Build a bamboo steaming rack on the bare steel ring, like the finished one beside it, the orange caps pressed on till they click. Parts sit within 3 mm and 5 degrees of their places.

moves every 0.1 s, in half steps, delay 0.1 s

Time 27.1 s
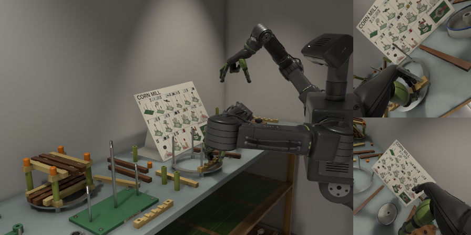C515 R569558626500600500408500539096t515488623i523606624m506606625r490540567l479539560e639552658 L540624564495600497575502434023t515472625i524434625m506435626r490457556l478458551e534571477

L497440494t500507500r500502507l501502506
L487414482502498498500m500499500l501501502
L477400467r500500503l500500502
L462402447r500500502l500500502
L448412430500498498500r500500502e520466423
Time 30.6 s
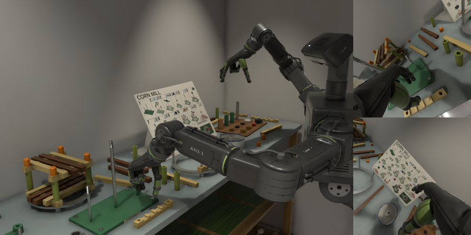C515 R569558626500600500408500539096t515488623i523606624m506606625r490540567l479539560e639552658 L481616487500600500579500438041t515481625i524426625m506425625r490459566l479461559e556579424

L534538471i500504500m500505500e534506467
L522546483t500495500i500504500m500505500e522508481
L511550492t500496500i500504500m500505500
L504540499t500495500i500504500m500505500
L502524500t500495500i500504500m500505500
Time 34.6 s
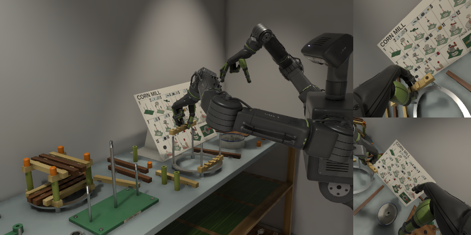C515 R569558626500600500408500539096t515488623i523606624m506606625r490540567l479539560e639552658 L512594581500600500579500438013t515467624i524439625m506439625r490457556l478459551e537560490

hold
hold
Lt501490498i499504499
hold
L501496496
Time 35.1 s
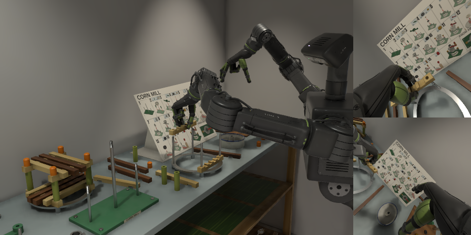C515 R569558626500600500408500539096t515488623i523606624m506606625r490540567l479539560e639552658 L512595581500600500579500438014t515468625i524439625m506439625r490457556l478459551e537561490

hold
hold
L501498496
hold
hold
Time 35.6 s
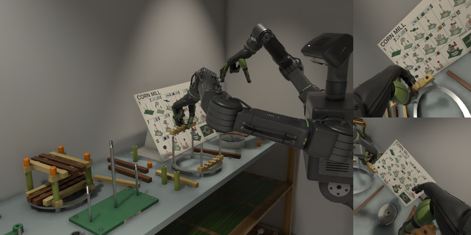C515 R569558626500600500408500539096t515488623i523606624m506606625r490540567l479539560e639552658 L512594581500600500579500438014t515468625i523439625m506439625r490457556l478459551e537560490

L502500498498504500500e502492502
L502502498498506500500
L502504498498504500500
L502508498
L500508498
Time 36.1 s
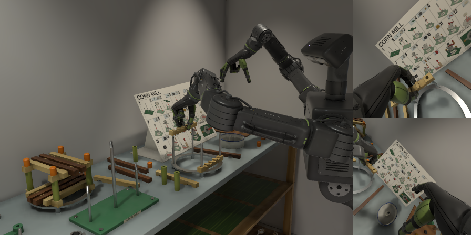C515 R569558626500600500408500539096t515488623i523606624m506606625r490540567l479539560e639552658 L512596581500600499577499436014t515468625i523439625m506439625r490457556l478459551e537560489

L495508497
L497510496
L502510498
L504508497
hold
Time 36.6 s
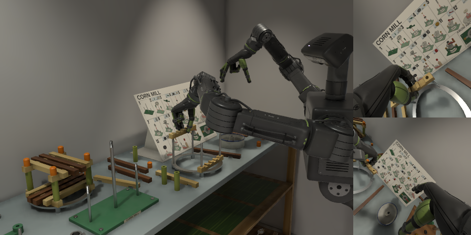C515 R569558626500600500408500539096t515488623i523606624m506606625r490540567l479539560e639552658 L512599581500600499577499436014t515468625i523439625m506439625r490457556l478459551e537562489

hold
hold
hold
L502512498
L502528498
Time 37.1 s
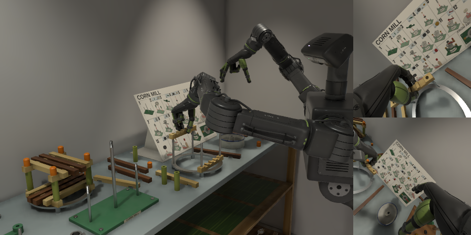C515 R569558626500600500408500539096t515488623i523606624m506606625r490540567l479539560e639552658 L512599581500600499577499436014t515468625i523439625m506439625r490457556l478459551e537562489

L501544496
L501554496
L502562498
L502564498
L502558498e496528501
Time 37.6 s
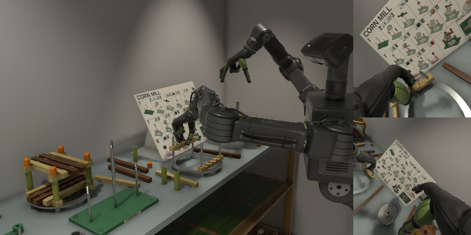C515 R569558626500600500408500539096t515488623i523606624m506606625r490540567l479539560e639552658 L512613581500600499577499436014t515467625i523438625m506439625r490457556l478459551e535568489

L501550496e498520498
L502536498
L502524498
L502508498
hold
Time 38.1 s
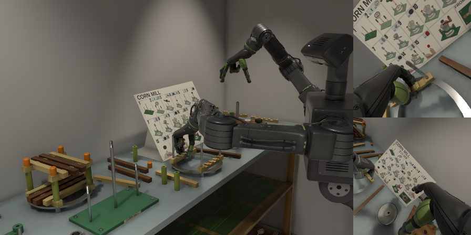C515 R569558626500600500408500539096t515488623i523606624m506606625r490540567l479539560e639552658 L512624581500600499577499436014t515467625i523438625m506439625r490457556l478459551e535574488

hold
R498508514t500511501i500485501m500488500 L502498498t500495499i500502500m500503499
R493520537500502500500 L501500496t500501500i500501500m500501500
R489534564500504500500t500514501i501487500m500488500 L502500498t500502500i500498500m500498500
R484542587500506500500t500512500i501489500m500488500 Lt500504500i500496500m500496500
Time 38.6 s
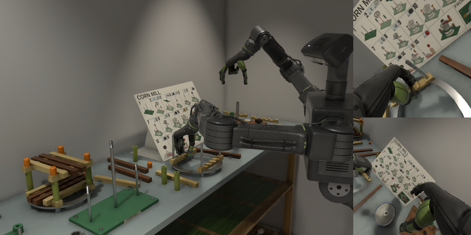C515 R567561632500600500408501540081t515498624i523591625m506596625r490540567l479539560e641555659 L512624581500600499577499436015t515468625i524438626m506438626r490457556l478459551e534574488

R480546604500506500500t500512500i500488500m500488500 L502494498t500510499i500490499m500491499r500501502l500501502
R479546612502508500500t500512500i500488500m500488500 L502482498t500508500i500492500r500503503l501503503
R477546616502510502500t500511500i500495500m500488500 L501458496i500496500m500495500r500502506l500502505
R477544614502510502500t500504500i500496500m500495500e515520504 L501434492500496500500t500501500m500499500r500501504l500501503
R477544616502510502500t500503500m500496500 L503408475500492500500i500501500l500500502
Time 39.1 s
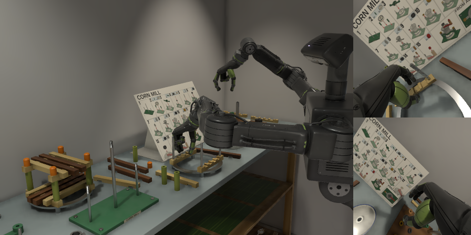C515 R561574661501600499411501546047t515515625i524577625m506577625r490540567l479539560e646565662 L512619580500600499577499437034t515478625i524429625m506429625r490460560l478461555e535573488

R477542616502510502500t500499500i500499500m500499500 L506392457500490500500r500500502l501500502
R477548614500510500500t500507499i500496499m500495499r500501498l500500499 L511392432502486500500r500500502e509442448
R477550612500510502500t500503500i500499500m500499500r500500499 L514402411502484500500r500500502l501500502e511446432
R478556608502510502500t500508499i500496499m500496499r500500498 L516416395500484500500r500500502l500500502e515456419
R478564604502508502500t500499500i500501500m500501500r500500501 L519426386500482498500r500500502
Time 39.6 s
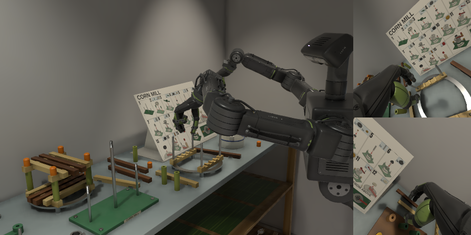C515 R555587692501600499416501554039t515520624i524574625m506574625r490540566l479539559e644568662 L515593564500600500584500446032t515477625i524429625m506429625r490460564l479461558e537559477

R479574596502508502500r500500501l500500501 L518436380500482498500r500500502
R482580587502508502500r500500501 L520440376500482498500
R485580567502508502500 L519448374500480498500
R488572548e469514498 L519450374498480500500e540488410
R492554529502502502500 L519450374498482500500e546490411
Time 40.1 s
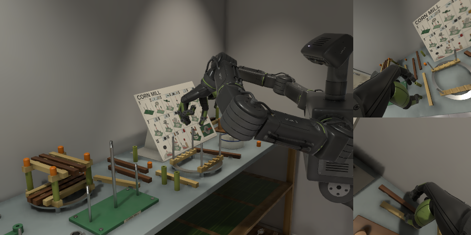C515 R550608715501600499420501560040t515519624i524574625m506574625r490540567l479539560e634572662 L519577533500600500592500462032t515477625i524429625m506429625r490460566l478461559e543554452

R496534515502502502500 L521450374500482498500
R498518502 L519450374500484498500
L518448379500486500500
L516450393500488500500
L514456411498490498500
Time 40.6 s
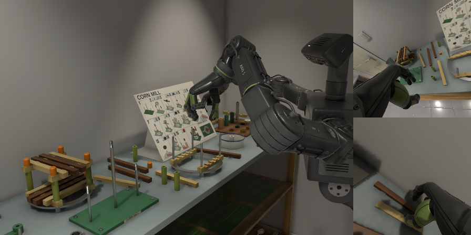C515 R549616719500600500420500560041t515519624i524574625m506574625r490540567l479539560e631574661 L524564500499600501597501476032t515477625i524429625m506429625r490460566l478461559e556554430

L510466436498492498500
L506474457
L503486477
hold
hold
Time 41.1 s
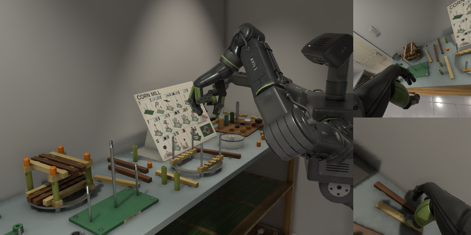C515 R549616719500600500420500560041t515519624i524574625m506574625r490540567l479539560e631574661 L526557488500600500598500480032t515477625i524429625m506429625r490460566l478461559e562555423

hold
hold
hold
hold
R502494498
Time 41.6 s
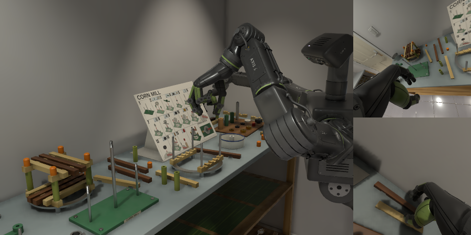C515 R549616719500600500420500560041t515519624i524574625m506574625r490540567l479539560e631574661 L526557488500600500598500480032t515477625i524429625m506429625r490460566l478461559e562555424

hold
hold
hold
R516508488t500505500i500496500m500496500
R528522480
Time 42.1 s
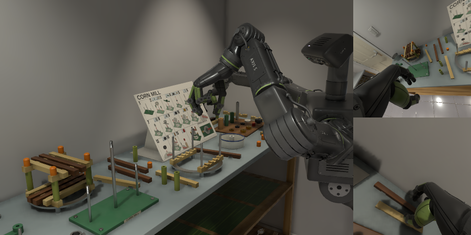C515 R549615718500600500420500560040t515519624i524574625m506574625r490540567l479539560e631574661 L526557488500600500598500480032t515477625i524429625m506429625r490460566l478461559e562555424

R528538482i500496500m500496500
R516548488t500504500i500496500m500496500
R509548493m500496500
R504538497t500503500i500496500m500496500
R500522498t500503500i500496500m500496500
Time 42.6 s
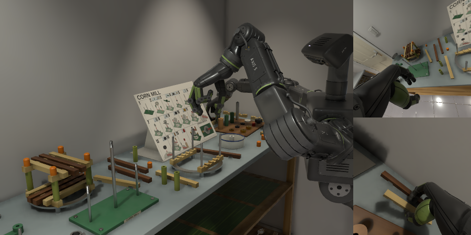C515 R554627715500600500420500560027t515526624i524568625m506567625r490540567l479539560e640577663 L526557488500600500598500480032t515477625i524429625m506429625r490460566l478461559e562555424

R500508498t500503500m500496500
Rt500504500i500496500m500496500
Ri500496500m500496500
Rt500504500i500496500m500496500
Rt499504500i500496500m500498500
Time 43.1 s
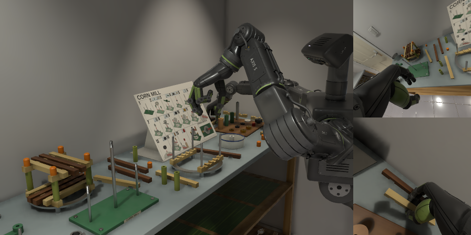C515 R554629715500600500420500560017t516530624i524562625m506562625r490540567l479539560e640578663 L526557488500600500598500480032t515477625i524429625m506429625r490460566l478461559e562555424

Rt499499500i500496500m500501500
Rt500503499i500500499m500499499r500500499
Rt501508498i499498499m500496499r500500498l500500498
Rt501512497i499497499m500495499r500500497l501500497
Rt501510497i499496499r500500497
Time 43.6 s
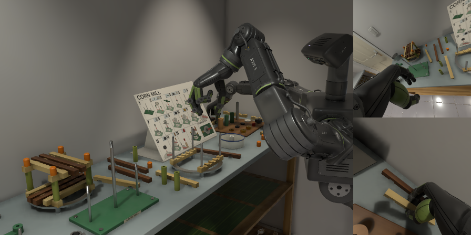C515 R554629715500600500420500560015t515531624i524561625m506561625r490540565l478539559e640578663 L526557488500600500598500480032t515477625i524429625m506429625r490460566l478461559e562555424

Ri499495499m500495498r500500497l501501497
Rr500500497
Rt501509498m500494498r500500497l500500498
Rr500500497l500500498
R502494498
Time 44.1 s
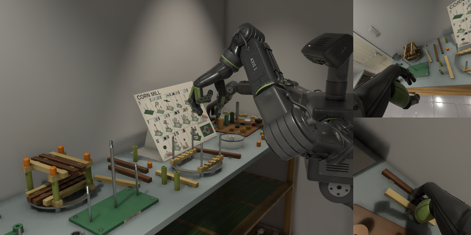C515 R554629715500600500420500560014t515531624i523560625m506560625r490540561l479540555e640578663 L526557488500600500598500480032t515477625i524429625m506429625r490460566l478461559e562555424

R502478498500498500500m500495498r500501497l500501498
R501456494498496498500
R503430477498490498500
R506412455497480496500r500501499l500501498
R512410424497474494500
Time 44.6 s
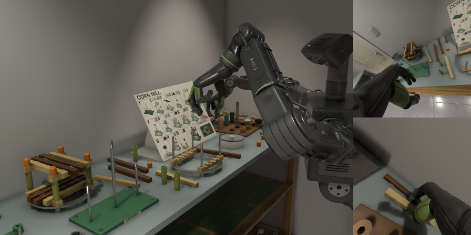C515 R555619712501600499417501556014t516531624i523560625m507560625r490541558l478541553e640577663 L526557488500600500598500480032t515477625i524429625m506429625r490460566l478461559e562555424

R515418399495470493500e530482500
R512430383495466491500r500501499e528482498
R509442376495462491500
R505452370497460490500
R500458369496458488500r499501499
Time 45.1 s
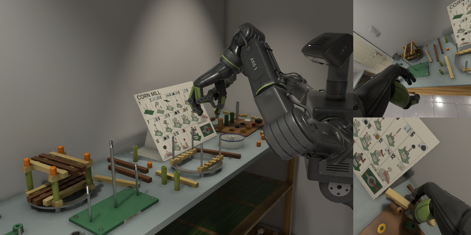C515 R558600684509600498404509528014t516531624i523560625m507560625r490542556l478542551e647572663 L526557488500600500598500480032t515477625i524429625m506429625r490460566l478461559e562555423

R496464365496456488500
R492468364496456488500
R487474362498454488500e459474495
R481478361500454486500e444466491
R477480362500454488500e434466487
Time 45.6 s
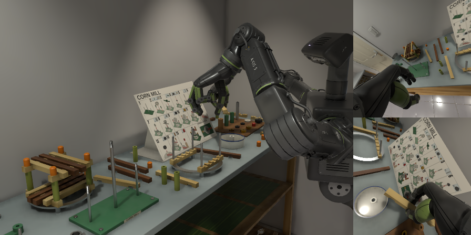C515 R557592649519598503403519488014t516531624i523560625m507560625r490543556l478542551e642568662 L526557488500600500598500480032t515477625i524429625m506429625r490460566l478461559e562555423

R474484364500456488500e421468480
R470486367503458490500e414466473
R466488367503458490500e406466464
R460492368503458492500e401468455
R456496369505460491500e395472444
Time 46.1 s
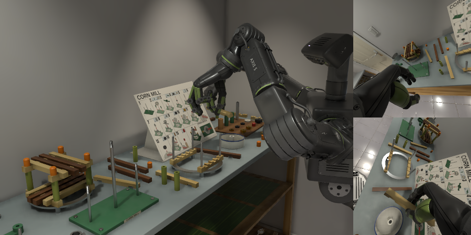C515 R549588614526595515418530452014t516531624i523560625m507560625r490543556l478542551e620559656 L526557488500600500598500480032t515477625i524429625m506429625r490460566l478461559e562555424

R450498372505464493500e396474431
R447502378505468493500e398480421
R447508392503472495500e410488419
R451510408504476497500e427494425
R465514434502484500500
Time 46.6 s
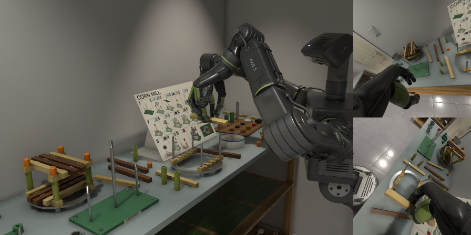C515 R535589582526592528438538431014t516531624i523560625m507560625r490543556l478542551e593553637 L526558488500600500598500480032t515477625i524429625m506429625r490460566l478461559e562555424

R478520457500490500500
R491542481
R499562496
R503580504
R502584502e498534512
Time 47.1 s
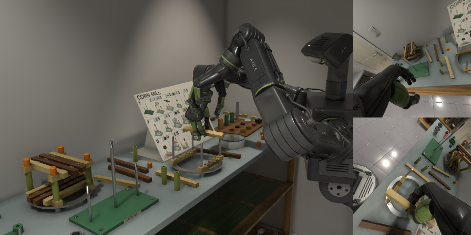C515 R530601574525592530443539428014t516531624i523560625m507560625r490543556l478542551e585557629 L526557488500600500598500480032t515477625i524429625m506429625r490460566l478461559e562555424

R504568501
R504544501
R502522502
Ri500496499m499494497
hold
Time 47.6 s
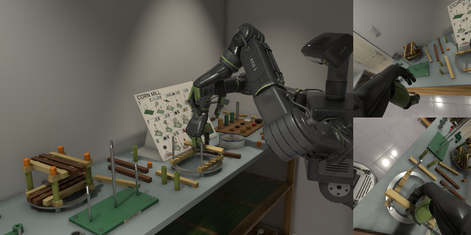C515 R530614574524592530443539428014t516531624i523560625m507560625r490543556l478542551e584564632 L526557488500600500598500480032t515477625i524429625m506429625r490460566l478461559e562555423

hold
hold
hold
hold
R505498503
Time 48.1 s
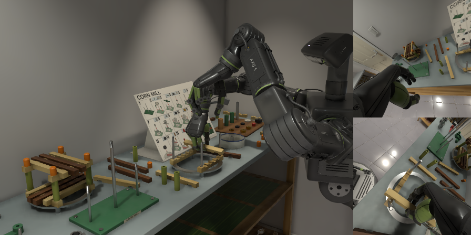C515 R530614574524592530443539428014t516531624i524560626m506560625r490543556l478542551e584564632 L526557488500600500598500480032t515477625i524429625m506429625r490460566l478461559e562555423

hold
hold
hold
R502506498500496500500
R501514496500492500500
